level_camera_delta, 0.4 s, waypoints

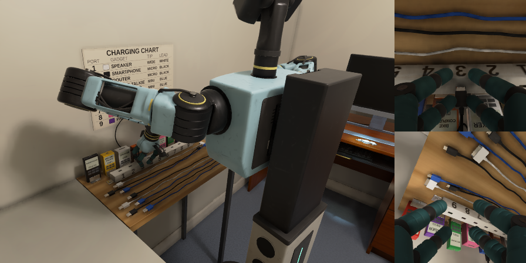R 88 442 1027, -41 91 4, -11 0 -99, 29, tips 19 -23 131, 19 23 131, -19 18 131, -19 -18 131. L -197 529 848, -33 92 23, -65 -4 -76, 17, tips 19 17 131, 19 -16 131, -19 -12 130, -19 15 131. Base. Camera 579, 2 42 91, 100 -5 0

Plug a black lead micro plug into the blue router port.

R499500500500500500501i500500500m500500499r500500500 L500502500500500500501t500499500i500500500m500512494r500487495 B500500500
